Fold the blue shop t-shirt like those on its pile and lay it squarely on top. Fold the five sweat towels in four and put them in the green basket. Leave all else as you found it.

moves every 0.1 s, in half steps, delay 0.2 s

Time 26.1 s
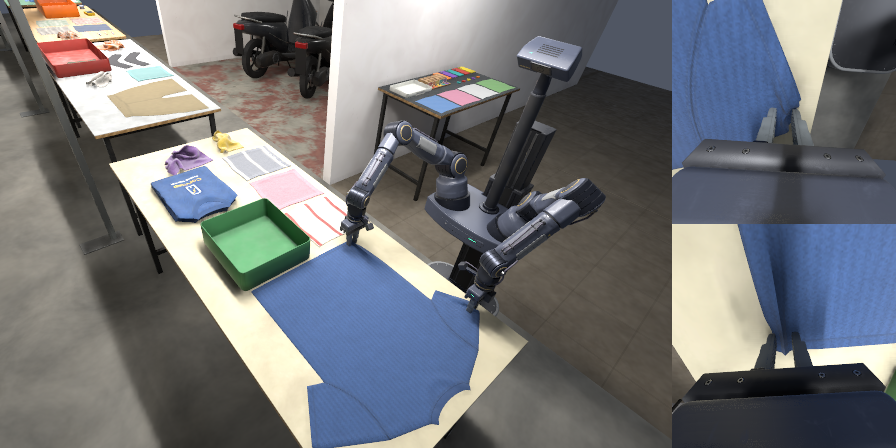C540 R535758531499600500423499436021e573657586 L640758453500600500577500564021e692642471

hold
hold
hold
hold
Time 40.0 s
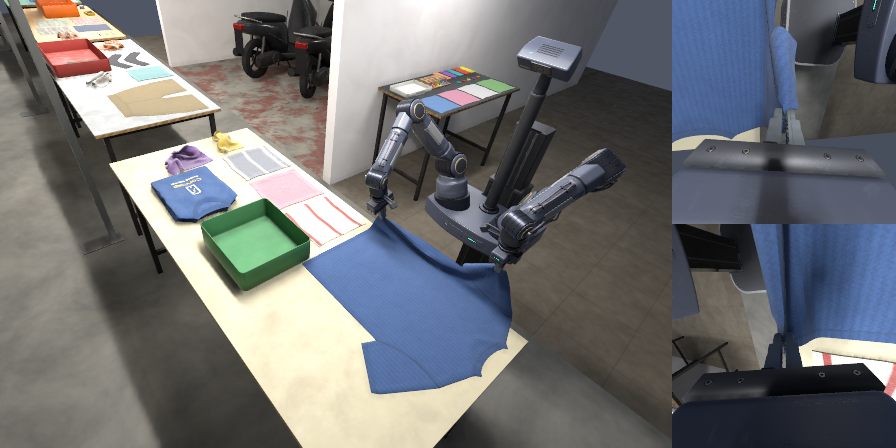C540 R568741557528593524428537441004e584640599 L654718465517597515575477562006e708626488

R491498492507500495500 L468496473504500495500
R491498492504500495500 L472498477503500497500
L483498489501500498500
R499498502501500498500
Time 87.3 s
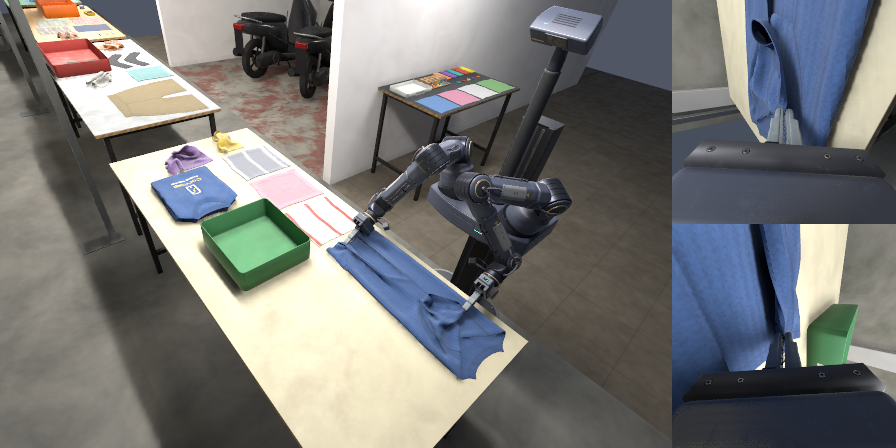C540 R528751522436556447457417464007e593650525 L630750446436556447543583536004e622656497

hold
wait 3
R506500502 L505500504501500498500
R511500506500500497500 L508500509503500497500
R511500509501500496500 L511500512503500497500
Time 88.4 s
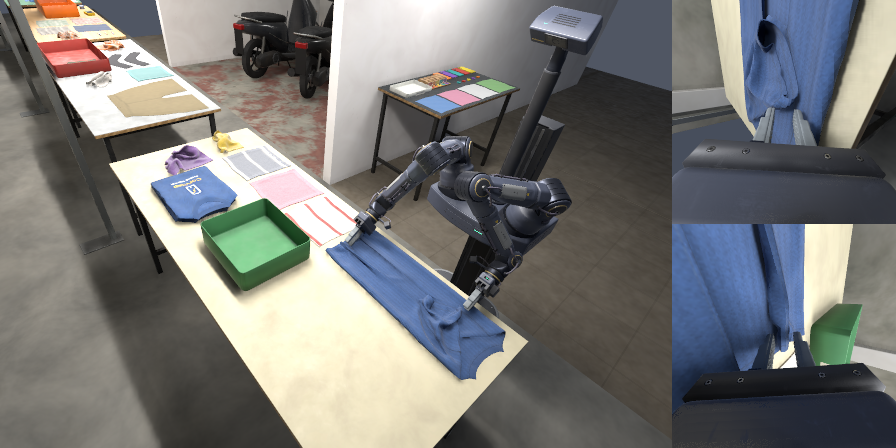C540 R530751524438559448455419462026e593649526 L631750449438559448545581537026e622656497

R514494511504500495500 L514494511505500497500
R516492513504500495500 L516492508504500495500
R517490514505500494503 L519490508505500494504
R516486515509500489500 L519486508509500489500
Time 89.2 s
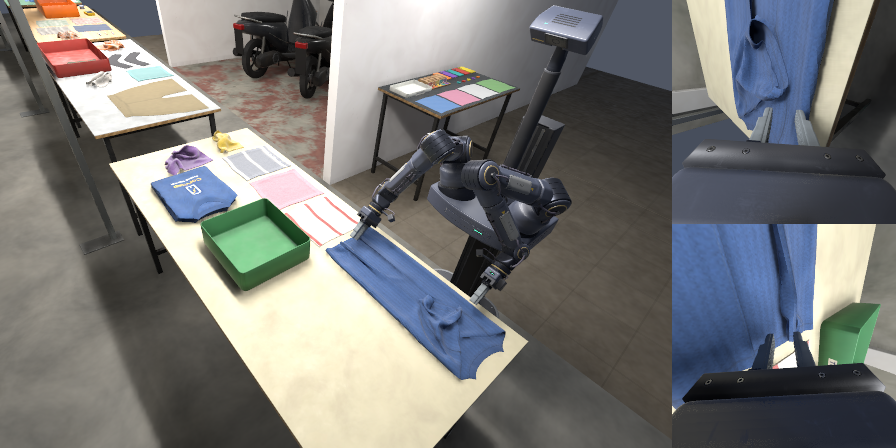C540 R536748529446571455445430454030e596639528 L638746452446572455555570546032e625645498

R515472520519500477500 L527468496519500477504
R514474521517500475500 L526470493519500477500
R509472520516500477504 L524470489518500478500
R500474518515498484500e498466544 L522474489515500481500
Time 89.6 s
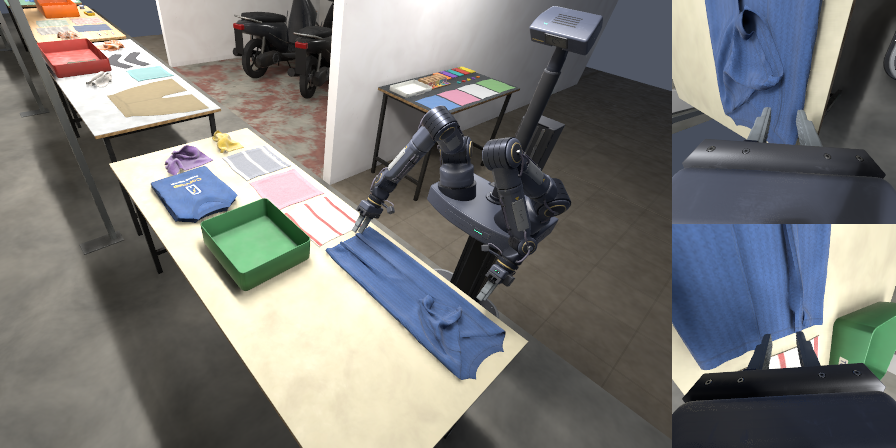C540 R539743533458584465436445447034e596624540 L643741452458584465564555554036e635626498

R497476516513498487500e542500454 L518480491514500483500
R507482513513500484500 L517482488513500484504e593448455
R507482516513502484500 L513482487511500486500e588458458
R503484518511500486500 L513482487507500488500e555476477
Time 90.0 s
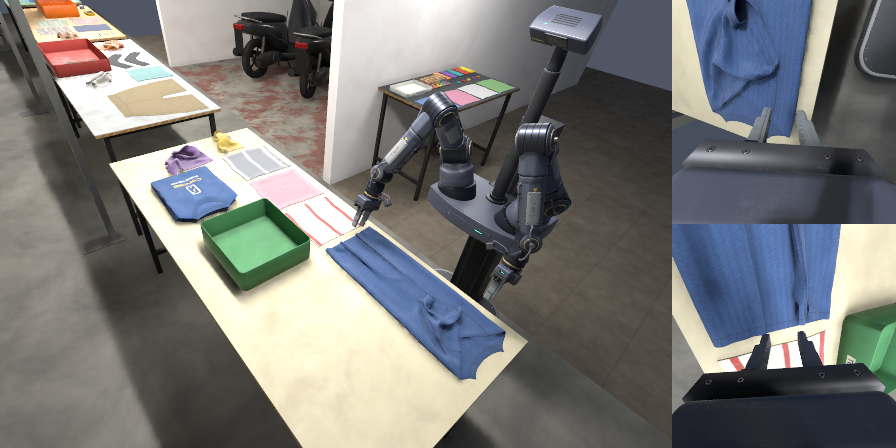C540 R539737537471592475429462441038e596616549 L648736449472593477571536560040e652610493

R502486517510500488500 L510484488507502488500e505494507
R500486516510500488503 L510484488510502488500e465508531
R500482518513500484500 L514482486513500484500e441520545
R499478520515500481504 L518478484515500481503e438528542
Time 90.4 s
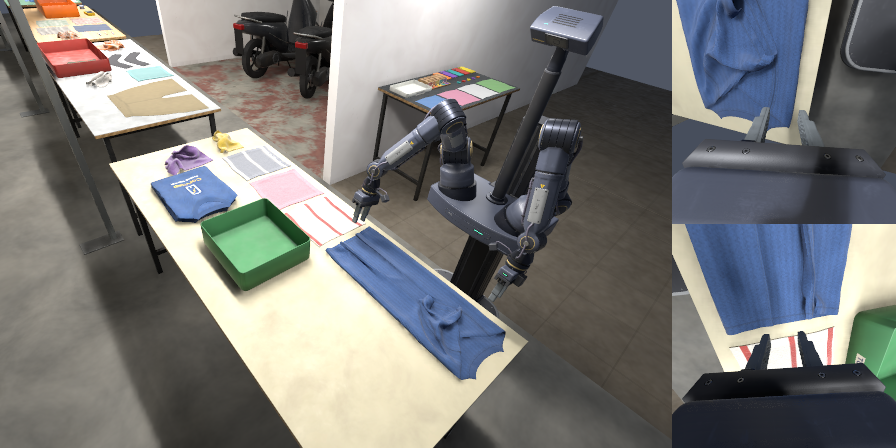C540 R540734540480597483426474438038e602618542 L650732446480596483574526561040e664604488

R499478520514500483500 L519478482515500481500e446530528
R499480520514500483504 L518478481514500483504e456528516
R498482519513500484500 L514482483513500484500e468524505
R499484514510500488500 L511484486511500486500e474520500
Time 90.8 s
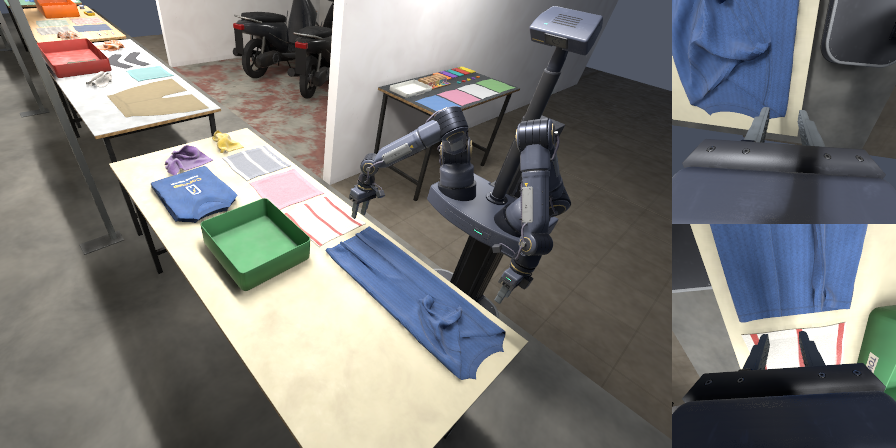C540 R539730544492599493424490436044e604622536 L653727442492600494577510563044e653609496

R500490510506500492500 L508490493e486512499
Le494504501
hold
hold
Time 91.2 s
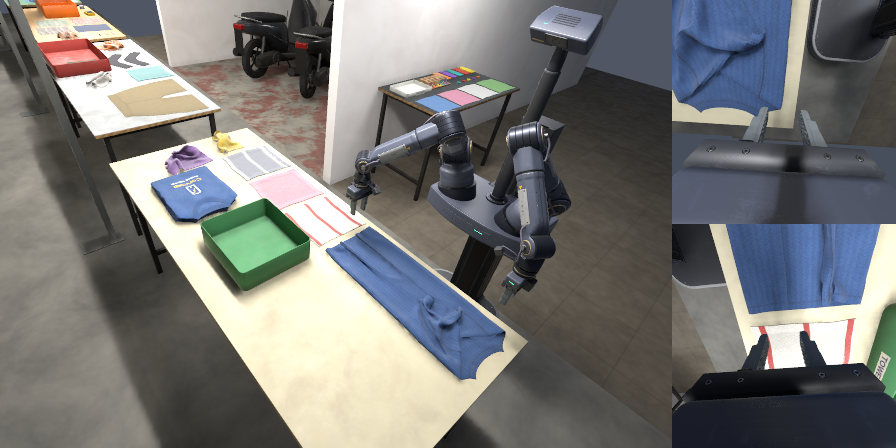C540 R539727546500600500423500436044e602624535 L655725440500600500577500564044e648612496

L500500500
L495502496497500500500
L483504489495500503500
L465508479491502508500
L444512470486502514500
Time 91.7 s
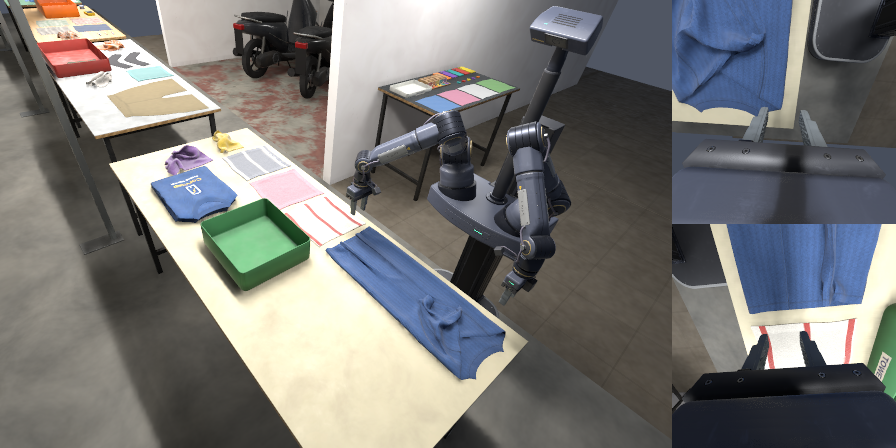C540 R539727546500600500423500436044e602624535 L654725439500600500577501564044e647613496

L426516461482502519500
L408516454478500524500
L395514448476496527500e501510470
L382510445473492530500
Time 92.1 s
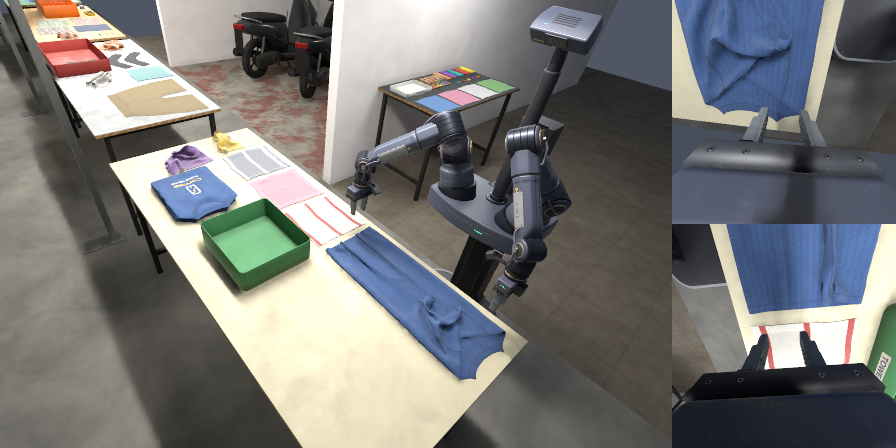C540 R539727546500600500423500436044e602624535 L643728433491599490577513562044e647614494

L378504444474488533500
L379500449474482533500
L387496455476472532500e506516458
L395494461482464532500e509518451
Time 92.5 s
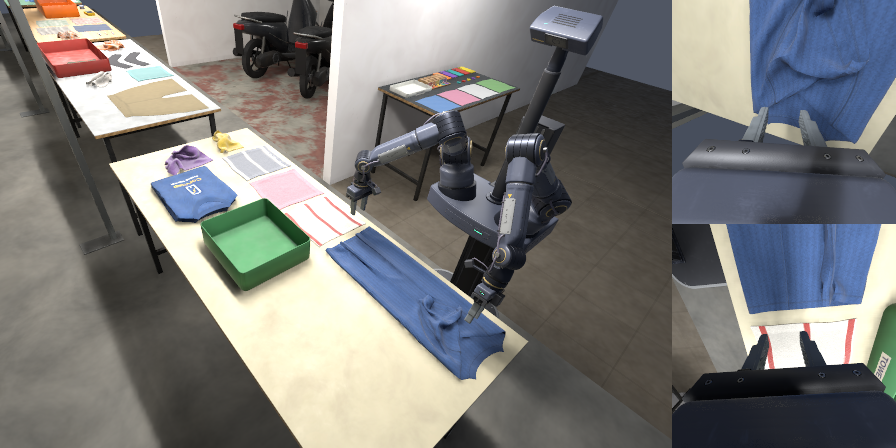C540 R539727546500600500423500436044e602624535 L622731423475593474571536561044e646618488

L411492467487458528500e509520451
L434496480498450522500e508524452
L453500488508442519500e508526455
L484508495520432514500e507526459
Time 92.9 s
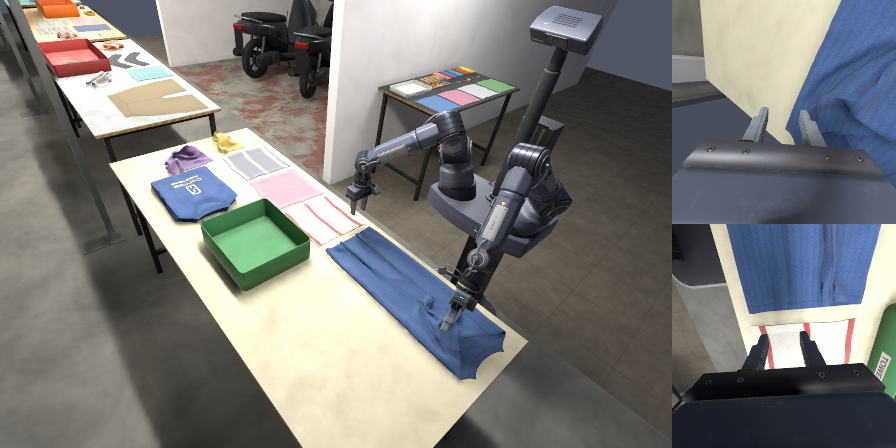C540 R538727546500600500423500436044e602624535 L597731412464580452542560568044e647622479

L513508497524428512500e508520465
L534506496528426510500e510514472
L543506501532424511500e509512476
L541508510532428511500e509512479
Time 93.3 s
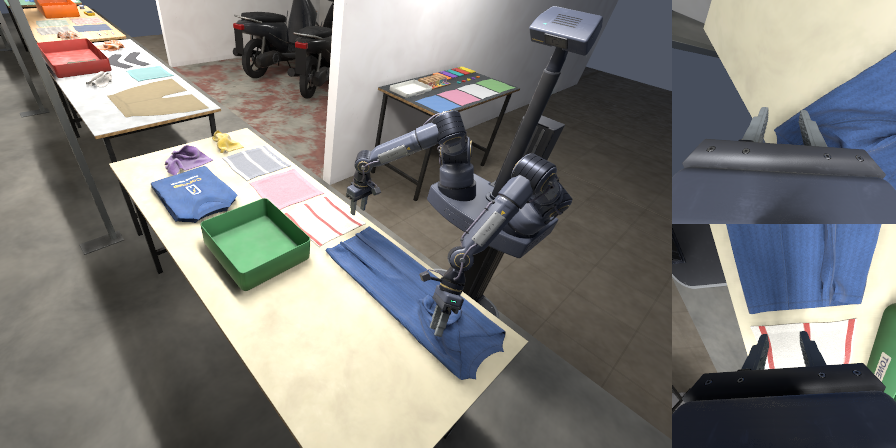C540 R538727546500600500423500436044e602624535 L592732410480582447499554584044e649626471

L535506521534432509500e508510481
L526504529534440509500e507510482
L516500534534446509500e507508485
L509498536532452508500e504510485
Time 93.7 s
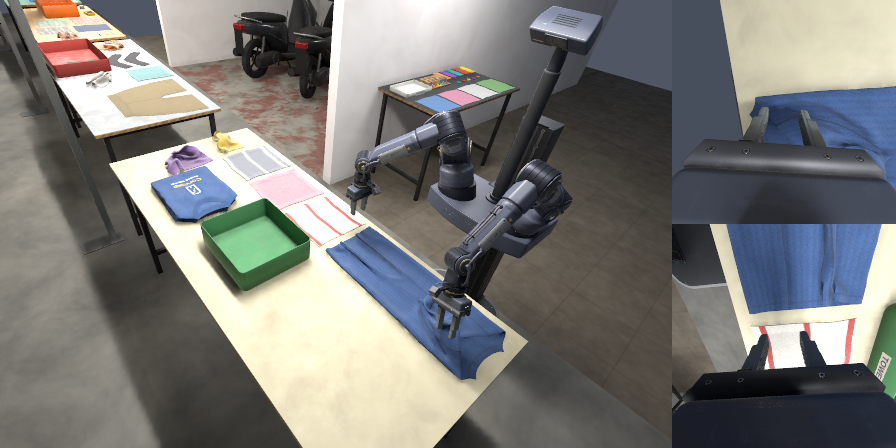C540 R539727546500600500423500436044e602624535 L600734412499593462450532580044e651628467

L501494537531462507500e503508487
R502498501 L498492534526468506500e504508488
L496492527522476505500e503508490
L497492523517482504500e501508493
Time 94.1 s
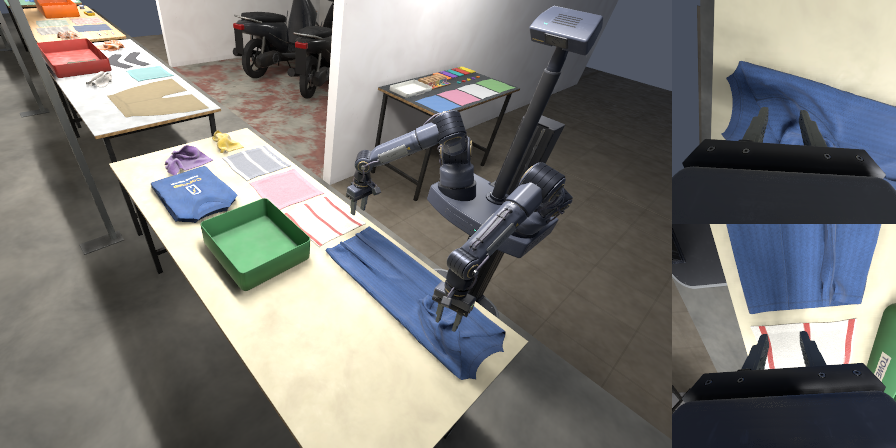C540 R539727546500600500423500436044e602624535 L602733419502599486422511562044e653628464

L497494516513488503500
L499496507
hold
L500498503500500500500
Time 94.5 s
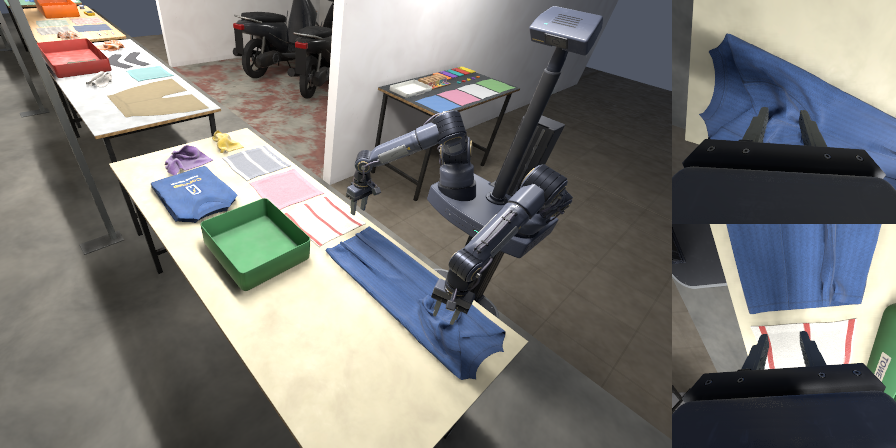C540 R539727546500600500423500436044e602624535 L601732424500600499414501551044e654629463

hold
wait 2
R498500496497500503500
R494504485493500505500
R487508474489502507500
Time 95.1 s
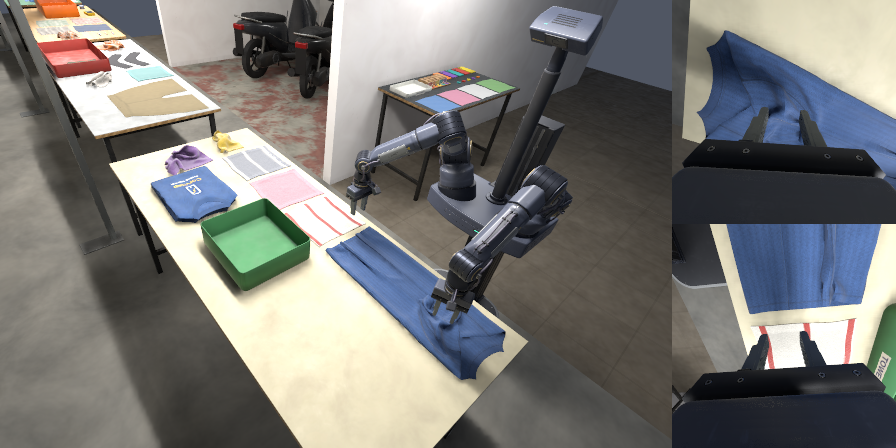C540 R539727546500600500423500436044e602624535 L601732424500600500414500551044e654629463

R479510462485502509500
R473510450480502512500
R467510439476504517500
R460510434473508517500e485508503
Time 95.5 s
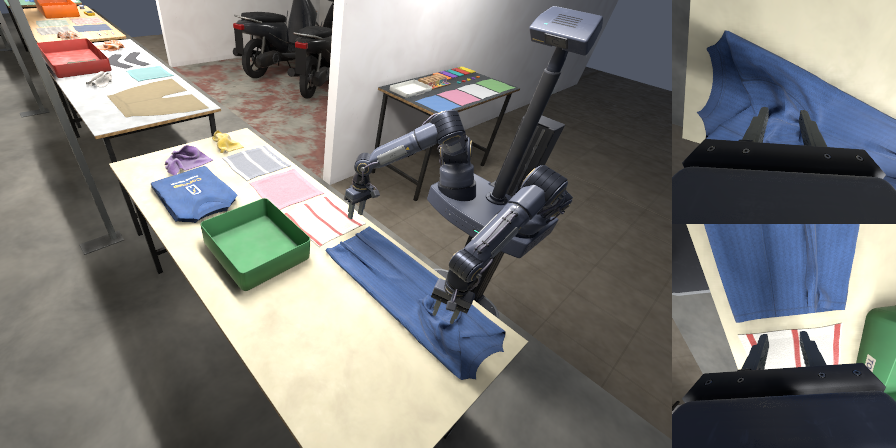C540 R535729539495599491423490437044e601624535 L601732424500600500414500551044e654629463

R456506428471510520500e482512503
R450504426470514522500e479510506
R446498427468520523500e477508510
R444494436467524522500
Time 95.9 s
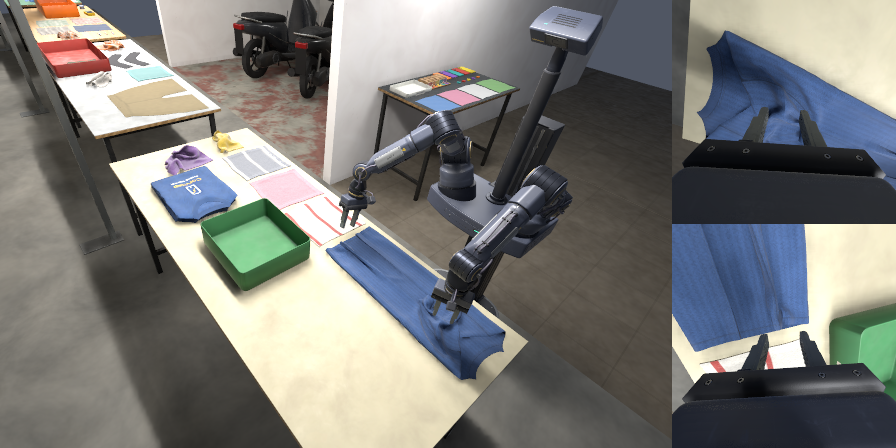C540 R526732524481594472422468446044e598625537 L601732424500600500414500551044e654629463

R441492439467530522500
R443492453472536519500
R447494464474542513500e474512513
R454498478477546507500e471510520
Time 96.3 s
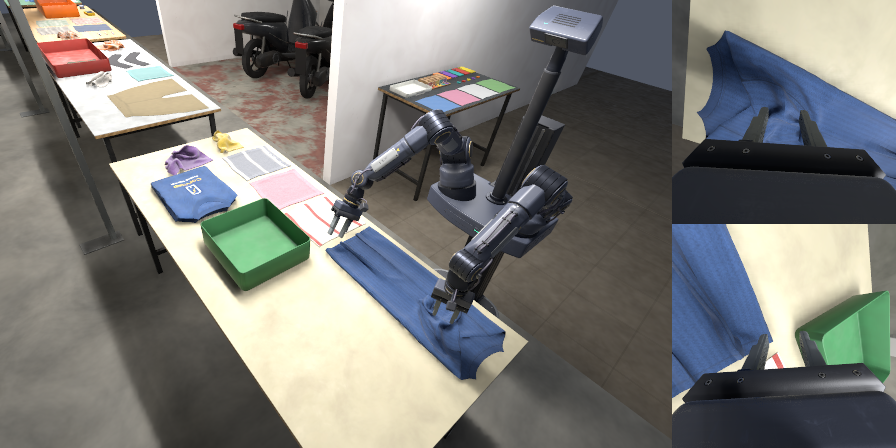C540 R514731510460581458420446472044e593627539 L601732424500600500414500551044e654629463

R459506493479550501500e471510520
R475514503483552496500e473512517
R487522510486552489500
R500530516489554478500
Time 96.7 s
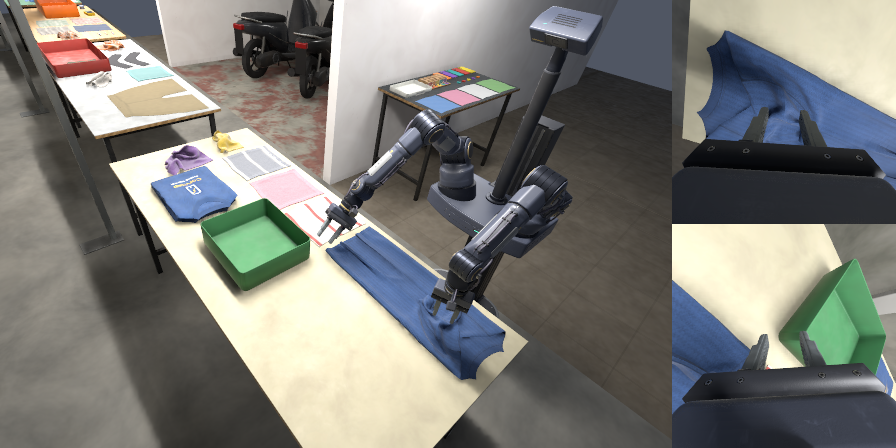C540 R504732506444573462419442509044e588629543 L601732424500600500414500551044e654629463

R509530520493554471500e470512524
R511522527498550468500e473510524
R512510530504544467500
R510498529507538469500
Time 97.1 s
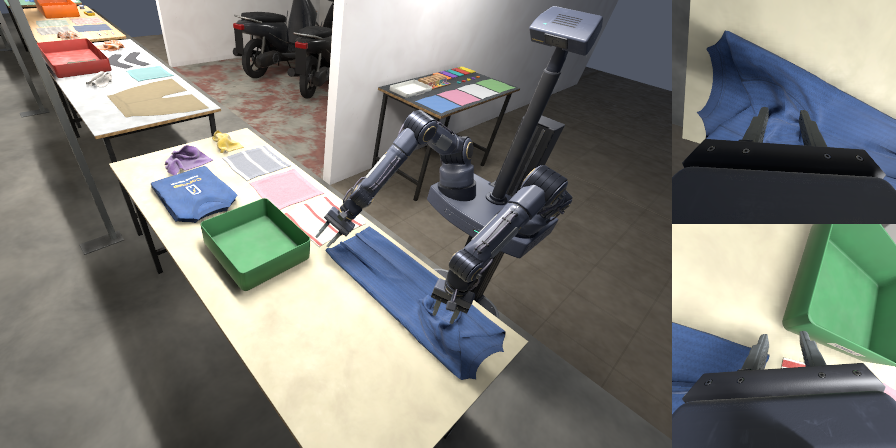C540 R504738510445581480421457544044e582631546 L601732424500600500414500551044e654629463

R517494527508536468500
R526492519505530465500e483510515
R532490511502524466500e486510511
R533486506501520467500e487510510
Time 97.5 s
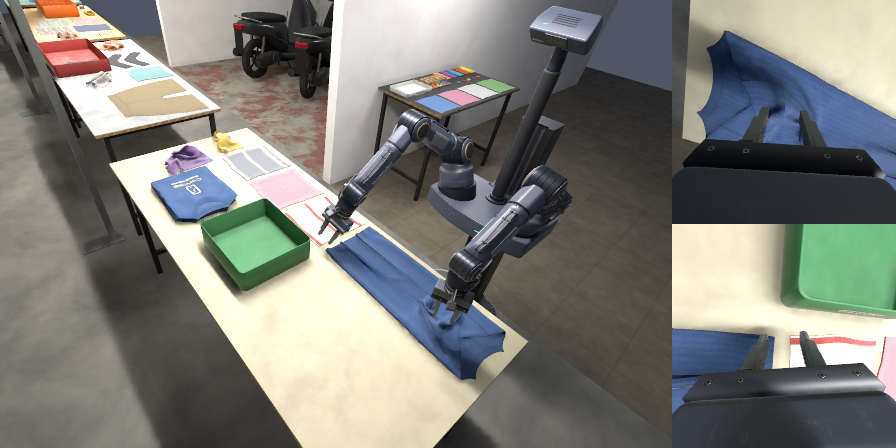C540 R507738515463593498428473564044e578632551 L601732424500600500414500551044e654629463

R534484502500516472500
R533482501499512473500
R531482497496510476500
R525484497498508480500
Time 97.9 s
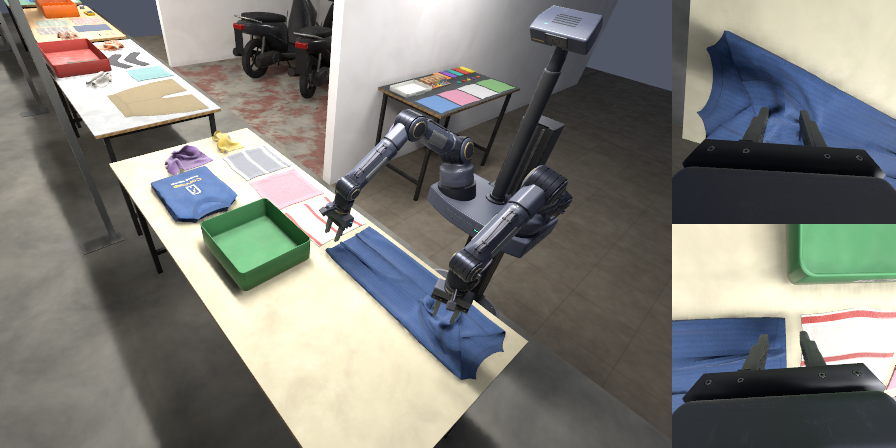C540 R513735516485599502433488573044e575633554 L601732424500600500414500551044e654629463

R521486496499506486500
R514490499499502489500
R508494499
R504496501500500497500
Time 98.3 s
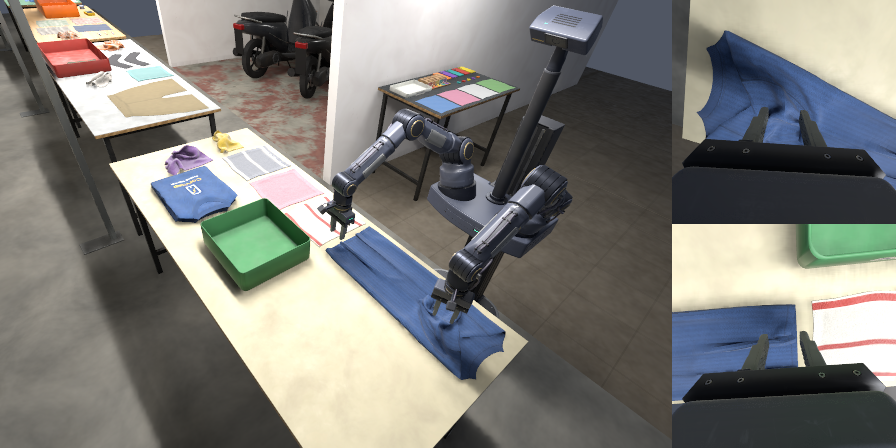C540 R518732515498600501436498577044e574633556 L601732424500600500414500551044e654629463

hold
R502498501
hold
R502502501500500500497 L502502501
R500510500 L502510501500496500500
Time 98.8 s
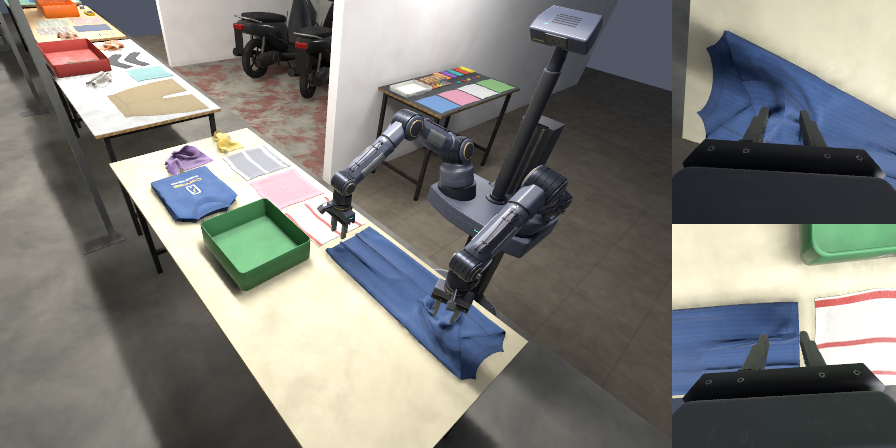C540 R519732515500600500436500577044e573634556 L601732424500600500414500551044e654629463

R498522499 L500520500500492500504
R498530499499500502496 L498530499500492500500
R496536499499500502491 L497536497500490500507
R496540499 L496538499499488502500
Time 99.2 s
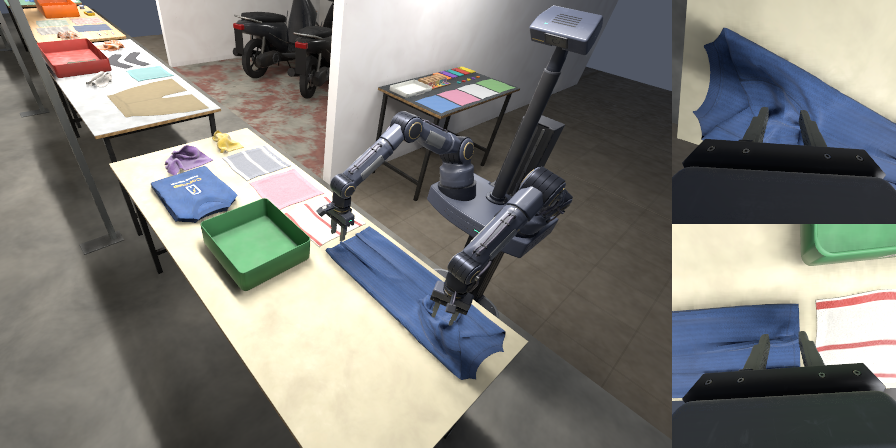C540 R518735515500600500436500577037e573636556 L601735424500600500412500547045e653631462

R495544496500500500495 L496542499499488502503
R495544496 L496544499500488500500
R497544497500500500495 L497544500500486500500
R497540497 L497540500500488500500
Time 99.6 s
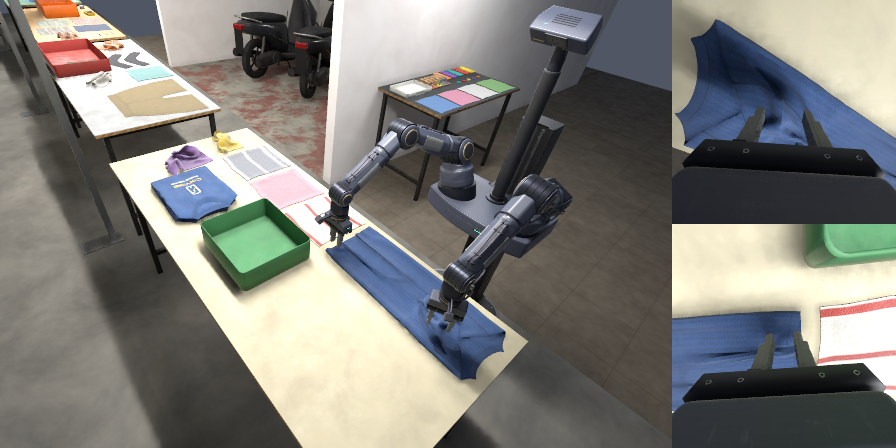C540 R517744514500600500436500577027e570642554 L599744423500600500408500540054e650636461

R497536497 L497536500500490500504
R497530497 L498530499500492500500
R500522500 L499522502499494502500
R505512504 L501510508499496502500
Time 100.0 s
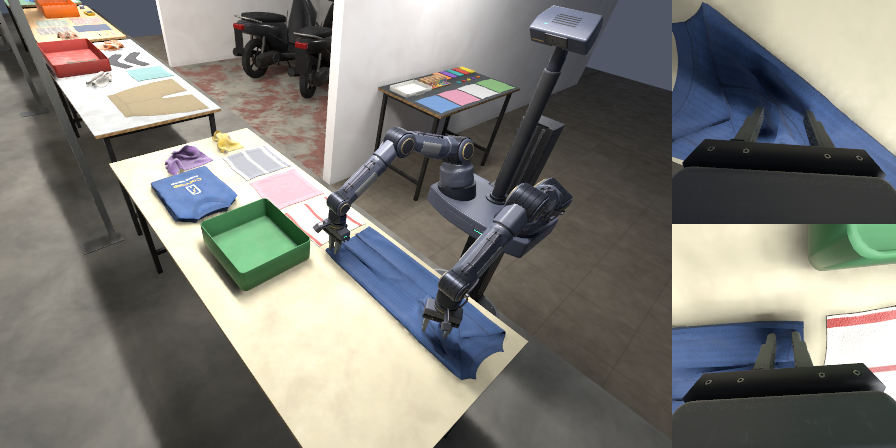C540 R516753513500600500436500577022e568649552 L598753423501600500405500532058e646643460

R509502508500500500497 L506502518
R511498509 L508498522
R512498510 L510498523
R514498511 L510498526
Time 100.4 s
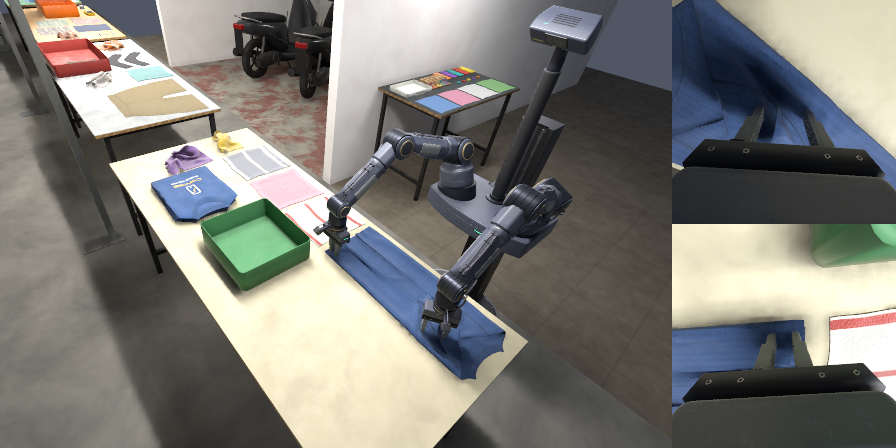C540 R517755514500600500436500577022e568651552 L599755425500600500405500530058e645644461

R516498513 L512498530
R517498514 L511498534
R519498515 L512498536
R519498515 L512498536
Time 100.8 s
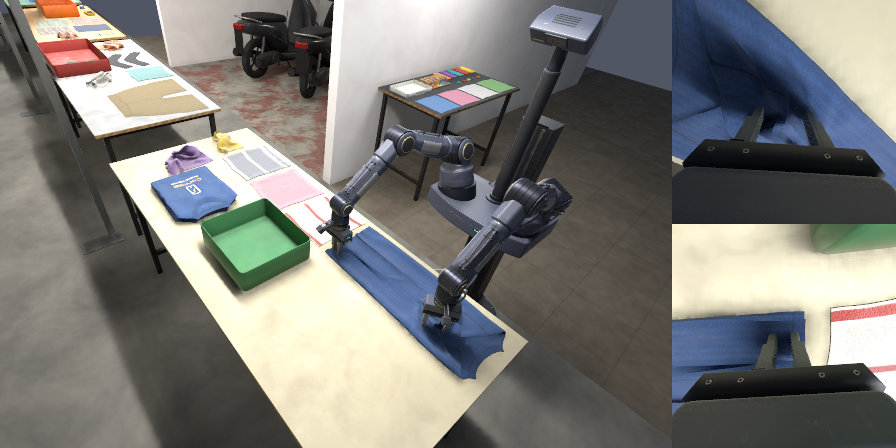C540 R519755516500600500436500577019e568648553 L600755431500600500405500530058e645640463

R519498515 L513500539
R519500515 L514500540
R520500516 L514498540
R520498516 L514498540
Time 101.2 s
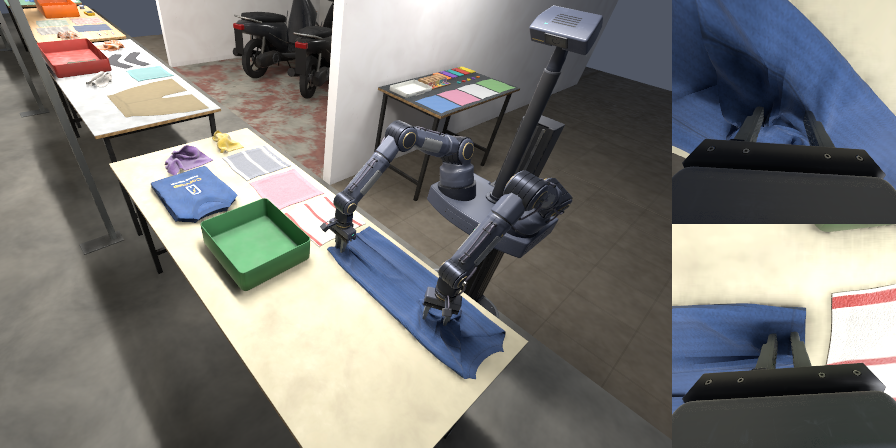C540 R523756519500600500436500577019e569644554 L603755439500600500405500530058e645636466

R521498515 L513500541
R521498515 L514500540
R520498516 L514498540
R520500516 L514498540
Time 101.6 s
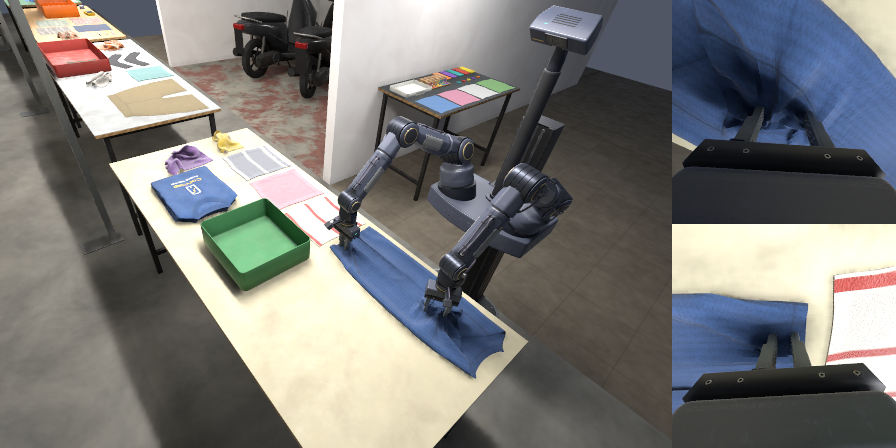C540 R527756522500600500436500577019e570641555 L605755447500600500405500530058e644633470

R519500515 L514500540
R517498514 L514500537
R519498515 L512498536
R517498514 L510498532
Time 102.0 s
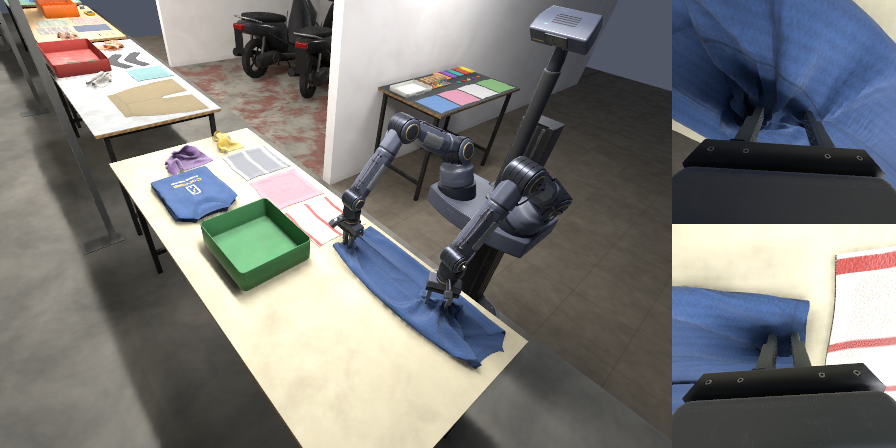C540 R531756526500600500436500577019e571638557 L608755455500600500405500530058e644629474

R517498511 L510498529
R515500510 L511500527
R512500510 L510500526
R511498509 L508500522
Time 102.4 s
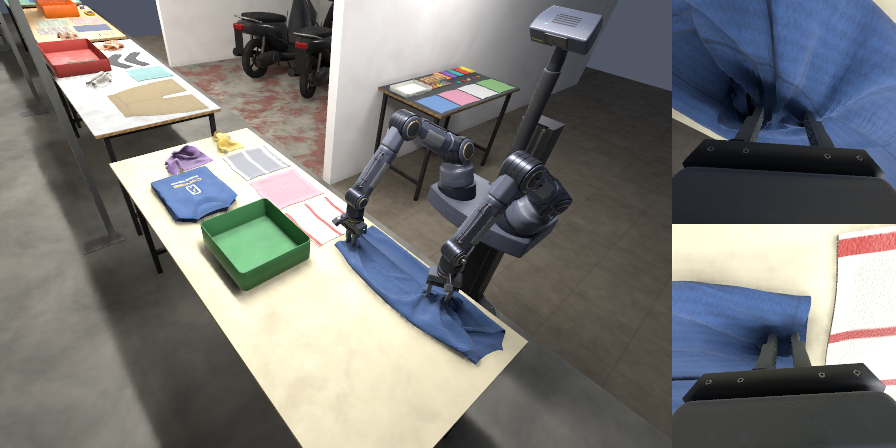C540 R534756528500600500436500577019e572635558 L610755462500600500405500530058e643627478

R511496509500500500504 L507496516500500500497
R512486510 L509486505500506500500
R516474513500500500510 L512476494500510500493
R519464515 L516468487500514500500
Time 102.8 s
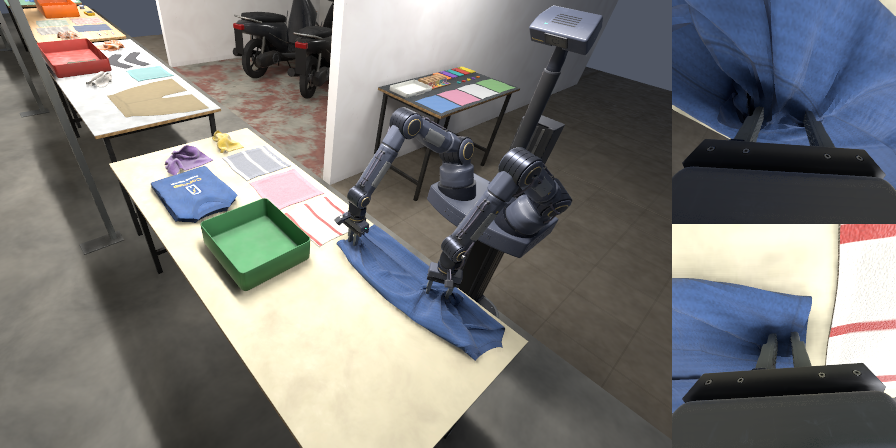C540 R536756530500600500436500577019e572634559 L611755466500600500405500530058e643626480

R520458516500500500514 L517460483500518500490
R523454519 L518456481500520500500
R524454522500500500505 L519454482500522500500
R522454520 L519456482501520498500
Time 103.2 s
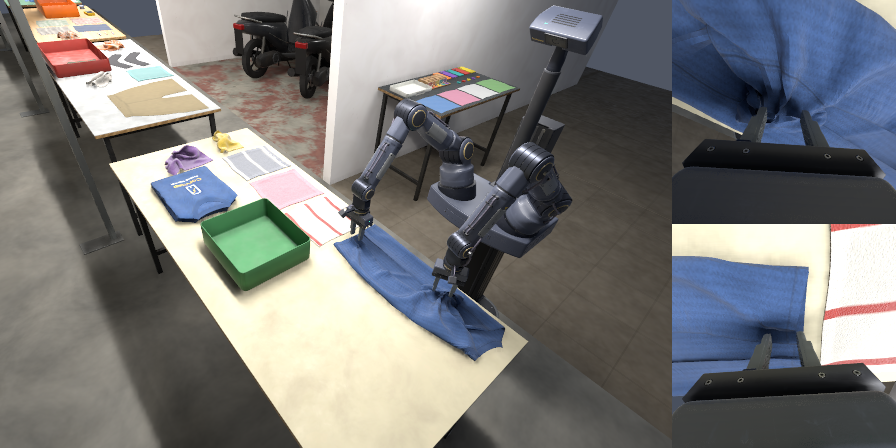C540 R539748533500600500436500577035e575627562 L614747463500600499409500541048e648621479

R520456516500500500504 L517460483500518500496
R517464514 L514466486500516500500
R514472511 L512474489500512500500
R509484508 L507484495500508500500
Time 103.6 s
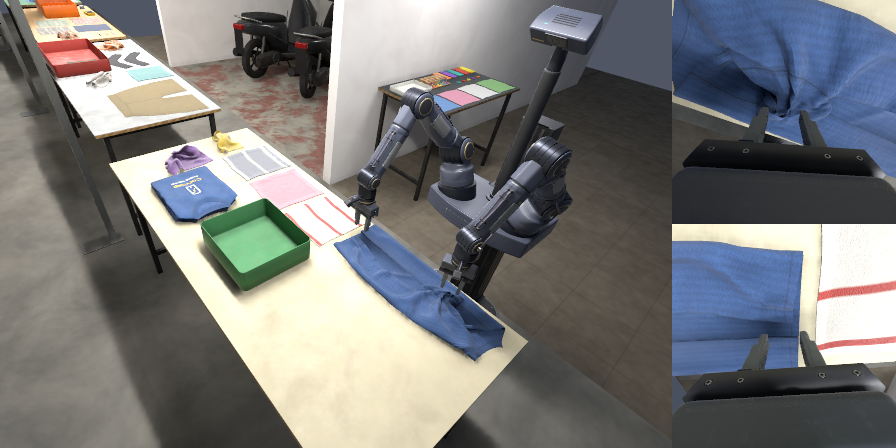C540 R544739537500600500436500577044e580618567 L617739459500600500416500554044e656615477

L503494500
hold
hold
R503498503
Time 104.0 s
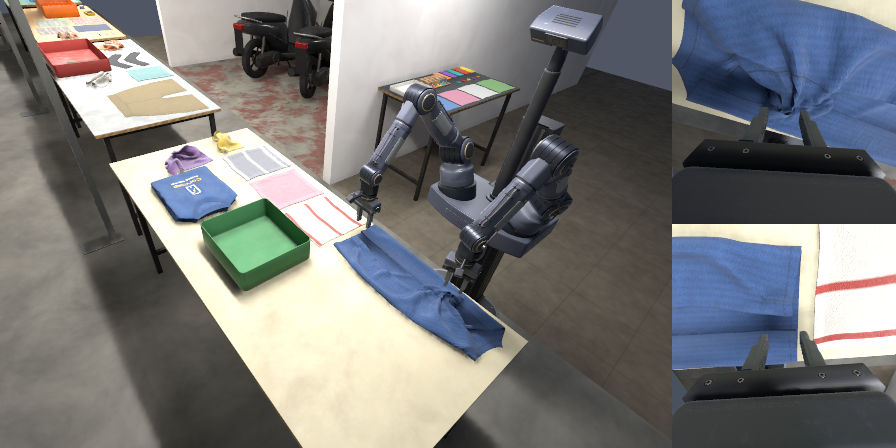C540 R545736538500600500436500577044e582615569 L618736458500600500419500558044e659613476

L505498504 B501500500
R507498503 L507500503 B502500500
R509498505 L509500505 B504499500
R512498507 L513500506 B506499500
R514498509 L514498509 B508498500
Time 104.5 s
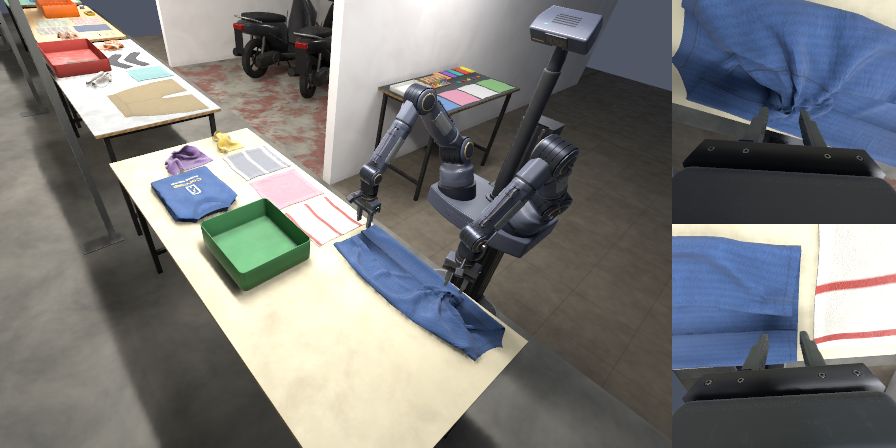C540 R545736538500600500436500577044e582615569 L618736458500600500419500558044e659613476

R518500510 L516498508 B509498500
R521500512 L520498511 B511498500
R523498513 L523498513 B512498500
R524498512 L526500513 B513498500
